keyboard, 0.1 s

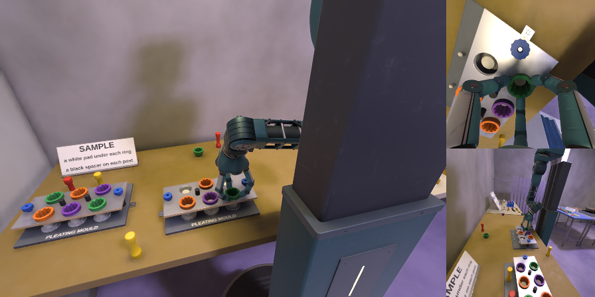R 15 441 509, 0 100 0, 29 0 -96, 43, tips 0 -30 152, 26 15 152, -25 15 152. Base. Camera 511, -2 49 87, 100 3 0

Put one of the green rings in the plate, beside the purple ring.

> r1 x15 thumb 0 -5 2 index 7 4 4 middle -6 3 4
